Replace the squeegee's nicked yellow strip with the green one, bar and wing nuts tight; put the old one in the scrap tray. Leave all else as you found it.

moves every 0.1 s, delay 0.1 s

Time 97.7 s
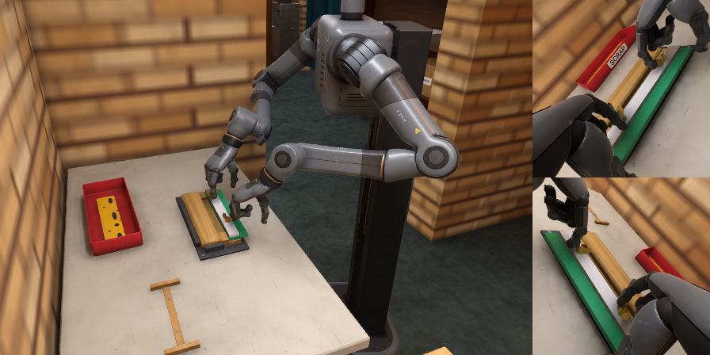C528 R468661536500600500432500427046t517504622i527588624m506544575r487540567e500606644 L489660494500600500600500497044t517496624i527415625m506457574r487460567e600602470

R491500510i500503500 L489501493i500497500
R494500512i500501500 L487501496i500496500
R497501514i500499500 L487501500i500495500
R500501514i500496500 L488501504i500495500
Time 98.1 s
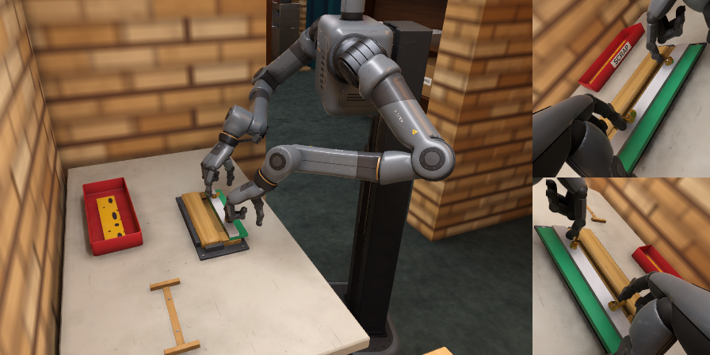C528 R465660540500600500432500427049t517504622i528595624m506544575r487540567e500604646 L486660491499600500600501497044t517496624i527416625m506457574r487460567e597603468

R503501513i499494500 L490501507i500494500
R506500510i499492501 L493500510i500494500
R509501508i499492501 L496500512i500495499
R511501505i499491501e503499505 L500499512i500496499
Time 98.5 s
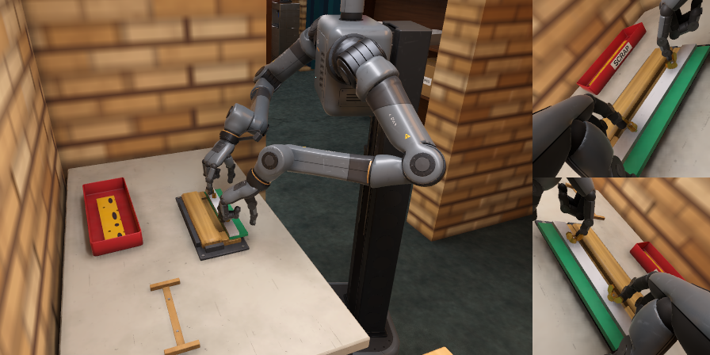C528 R466661544500600500432500427049t517504622i528594623m506544575r487540567e502604651 L482660493500600500600500497046t517496624i527412625m506457574r487460567e592606468

R512500501 L504499512
R512500497i499494500 L506499511
R511500493 L508500509i500501500
R509500490 L510500507i500503500
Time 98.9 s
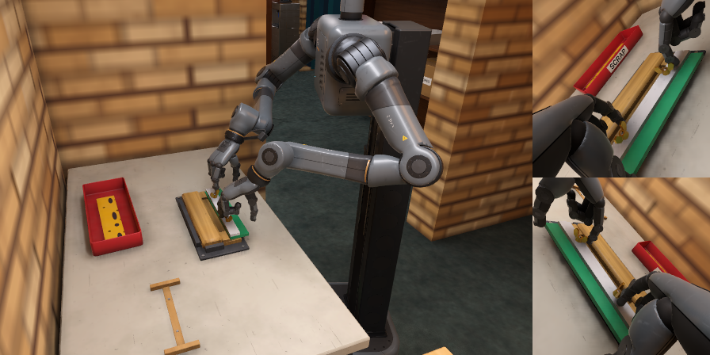C528 R471661545500600500431500427044t517504622i527586624m506544575r487540567e504605651 L483660499500600500600500497048t517496624i528406624m506457574r487460567e593608471

R507500489 L512500503
R505500488i500501500 L512500500i499505501
R502500487i500502500 L511500497i499506501
R498501487i500503500 L510500494i499507501
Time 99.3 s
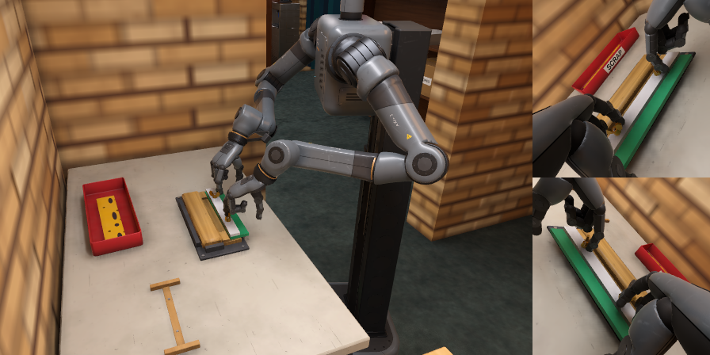C528 R473661541500600500431500428044t517504622i527584624m506544575r487540567e504606649 L487660500500600500600500497048t517496624i528407624m506457574r487460567e597606472

R495501490i500504500 L507501492i499507501
R494501494i501505500 L503501491i499507501
Ri501506500
Ri501507500
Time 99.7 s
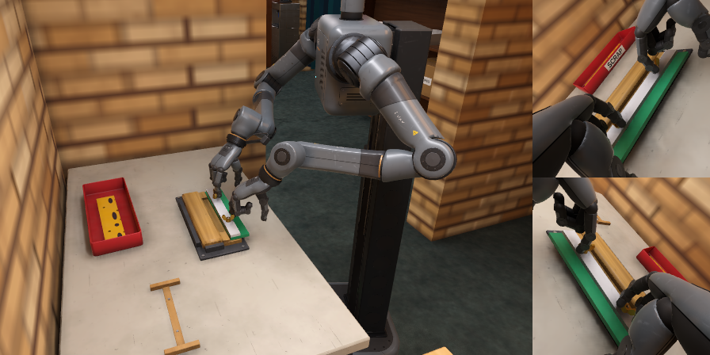C528 R471661537500600500431500427044t517504622i527585624m506544575r487540567e502607645 L490660498500600500600500497046t517496624i527411625m506457574r487460567e600603471

Li500502500
Ri501506499 Li500501499
Li500500499
R498500499 L499500498i500499499
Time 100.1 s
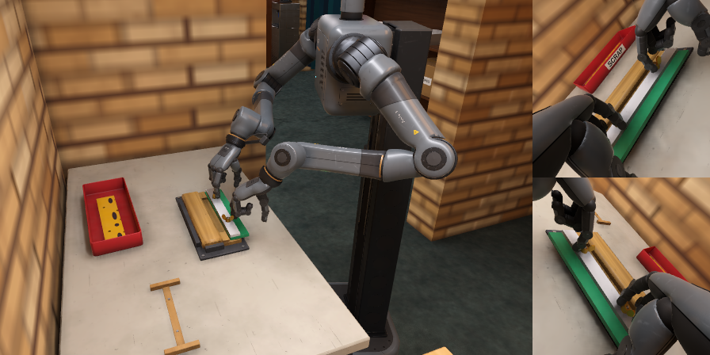C528 R471661537500600500432500427046t517504622i527589624m506544575r487540567e502606645 L490660497500600500600500497044t517496624i527414625m506457574r487460567e600603471

R496500498 L500500496i500498500
R493499497 L500500493
R491499498 L499500491i500497500
R489500500 L497500490
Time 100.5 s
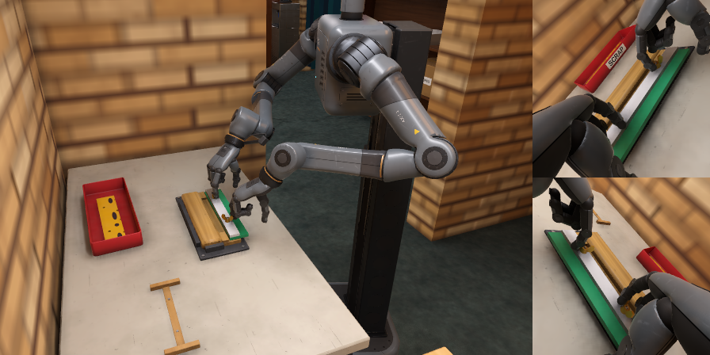C528 R470661537500600500432500427046t517504622i528590624m506544575r487540567e501606644 L490660496500600500600500497045t517496624i527413625m506457574r487460567e600602471

R488500503i500502500 L494500490
R489500507 L491500491i500498500
R491500510i500501500 L489500494
R493500512 L488500497
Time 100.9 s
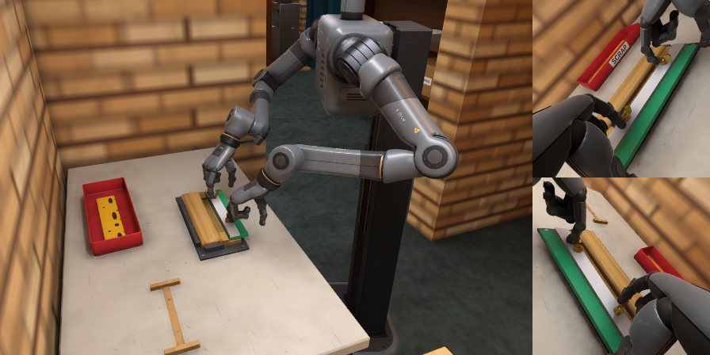C528 R467661537500600500432500427047t517504622i528591624m506544575r487540567e501605644 L488660492500600500600500497045t517496624i527413625m506457574r487460567e598602468

R496501513i500498500 L488501500i500496500
R499501513i500496500e501496511 L489501504
R503501513i499495501 L490500508
R506500512i499493501 L493499511i500497500
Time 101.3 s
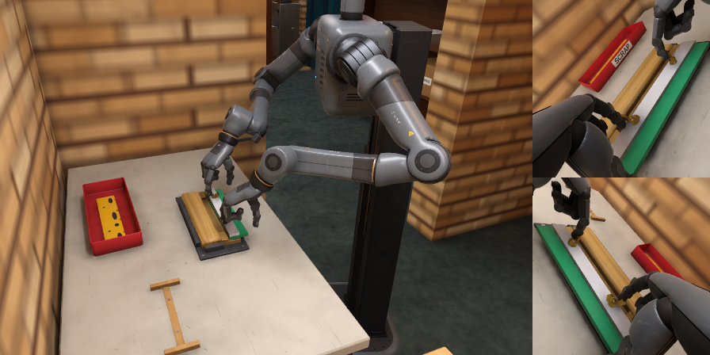C528 R465661542500600500432500427049t517504622i528594623m506544575r487540567e501604650 L483660491500600500600500497046t517496624i527412625m506457574r487460567e593605468

R509500509i499492501 L496499512i500497500
R511500506i499491501 L500499512
R512501502i499492500 L503500512
R511501498i499493500 L506500511
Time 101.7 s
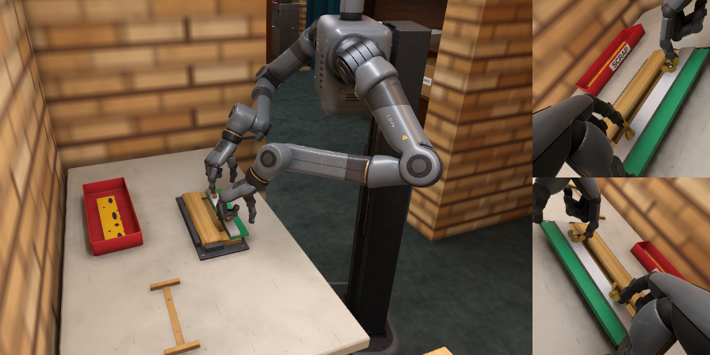C528 R468661545500600500431500427047t517504622i528591624m506544575r487540567e503604652 L481660496500600500600500497047t517496624i528409625m506457574r487460567e592607469

R510500494 L508500509
R510499492i500498500 L510500507i500502500
R508500490 L511500504
R505500488i500502500 L512500502i499504500
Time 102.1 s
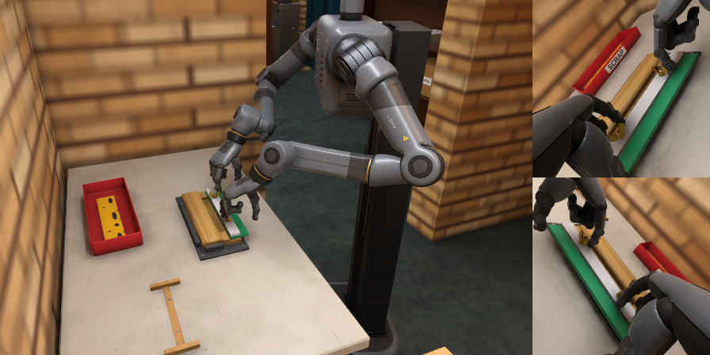C528 R472661544500600500431500427043t517504622i527584624m506544575r487540567e504606651 L484660500500600500600500497048t517496624i528407625m506457574r487460567e594608471

R502501487i500503500 L511500499i499505500
R499501487i500504500 L511500495i499506500
R496501489i501505500 L508500491i499507500
R494500491i501506500 L506500489
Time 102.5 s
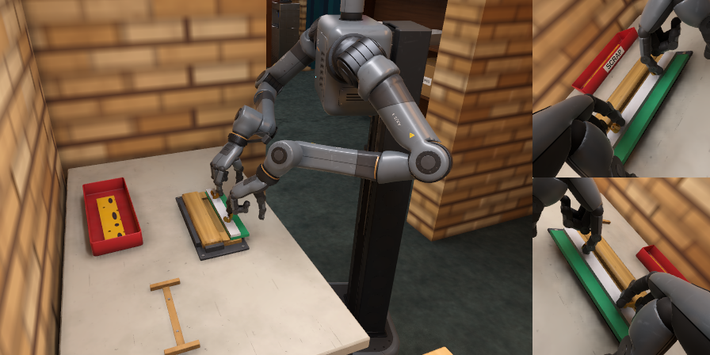C528 R472661539500600500431500427043t517504622i527584624m506544575r487540567e503607647 L488660500500600500600500497047t517496624i528408625m506457574r487460567e598605472

R490500494i501507500 L503501488i499506500
R488500496i501507500 L499500488
R488500500i501507500 L496500488
R488500504 L493501489
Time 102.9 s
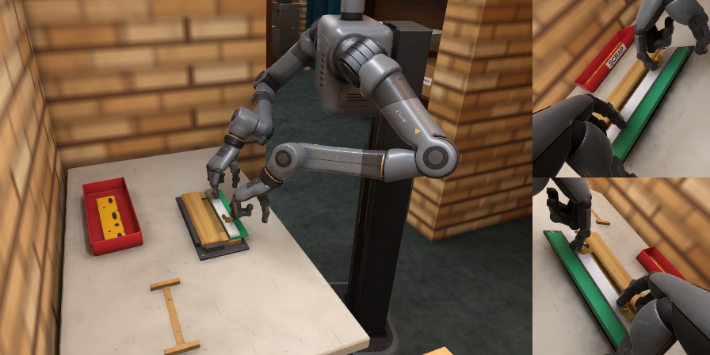C528 R470661536500600500432500427045t517504622i527588624m506544575r487540567e501607644 L490660495500600500600500497044t517496624i527414625m506457574r487460567e600602470

R489500507i500504499 L491501491i500499501
R490500510e498494507 L489500493i500497501
R493500512e499494509 L488500496i500496501
R495501513i500499500 L487501499i500495500
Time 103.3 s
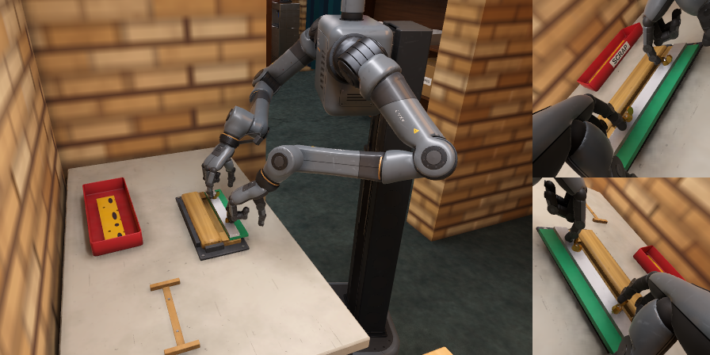C528 R466661538500600500432500427048t517504622i528593624m506544575r487540567e501605645 L487660492500600500600500497044t517496624i527416625m506457574r487460567e598602468

R499501513i500496500 L488501503i500495499
R502501513i499495500 L490501506i500494499
R505501511i499493501 L493500509
R508500509i499492501 L495499511i500495499
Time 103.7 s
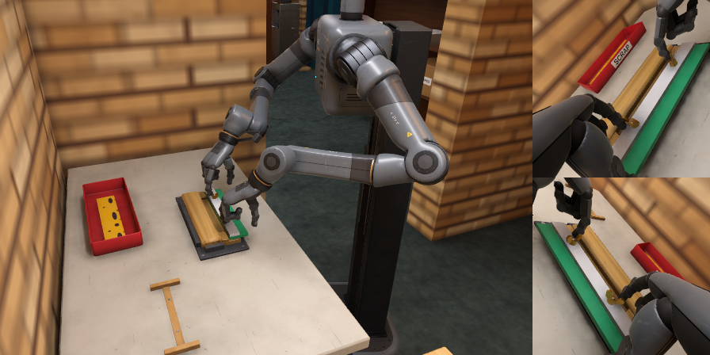C528 R465661543500600500432500427049t517504622i528595623m506544575r487540567e502604649 L483660492500600500600500497045t517496624i527413625m506457574r487460567e593605467

R510500506i499491501 L498499512i500496499
R512500502i499492501 L502500512
R512500499i499493500 L505499511
R511500496 L508499510
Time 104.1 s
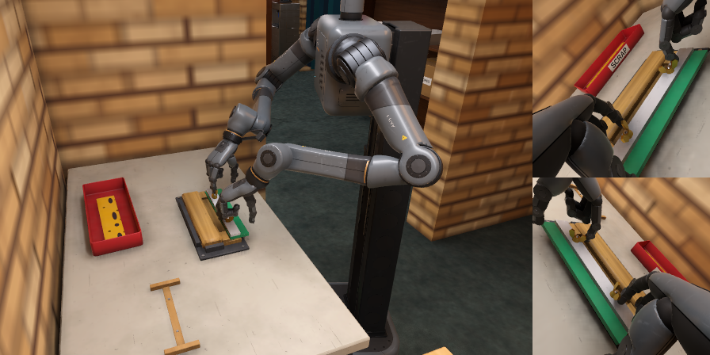C528 R469661545500600500431500427046t517504622i527589624m506544575r487540567e504604652 L481660496500600500600500497047t517496624i528408624m506457574r487460567e592607469

R510500492i500497500 L510500508i500501501
R508500489 L511500505i500503501e508494499
R505500488i500501500 L511500502e509493498
R502500488i500503500 L511500499i499506501
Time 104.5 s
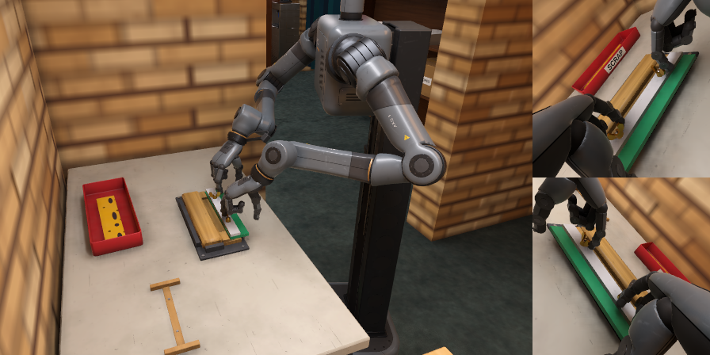C528 R472661543500600500431500427043t517504622i527584624m506544575r487540567e504606650 L485660500500600500600500497049t517496624i528406624m506457574r487460567e594607470

R500500488i500504500 L510500496i499507501
R497500490i501505500 L508500494i499508501
R496500492i501506500 L506501493
R495500494i501507500 L503501492i499507500
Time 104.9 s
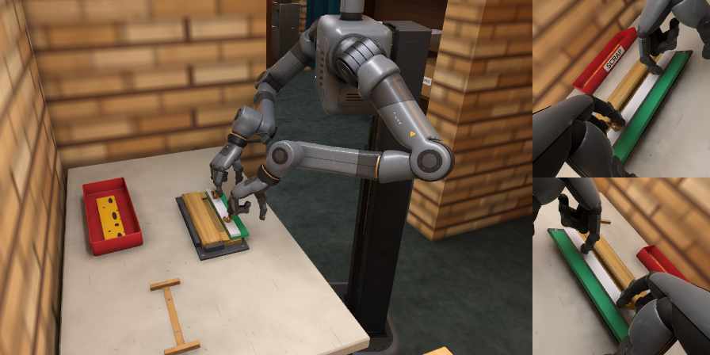C528 R472661539500600500431500427043t517504622i527584624m506544575r487540567e503607646 L489660499500600500600500497047t517496624i528408625m506457574r487460567e598604470

R494500495i501508500 L501501492i499507500
R494500496i501509500 L500501493
Ri501509499
Ri501510499
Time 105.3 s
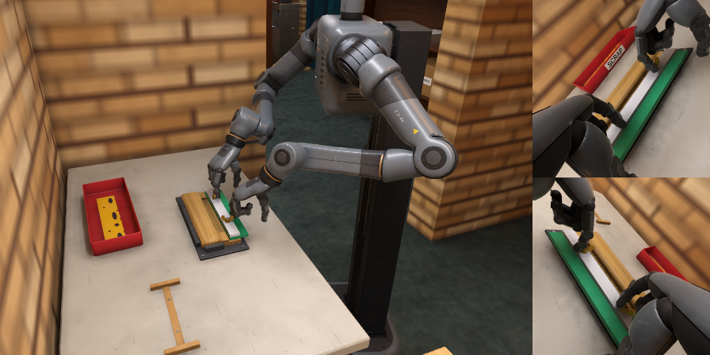C528 R471661537500600500432500427044t517504622i527585624m506544575r487540567e502607645 L490660497500600500600500496045t517496624i527412625m506457574r487460567e599602469

Ri501510499
Ri501511499
Li500501500
R499499500i501511498 L498500499i500499500
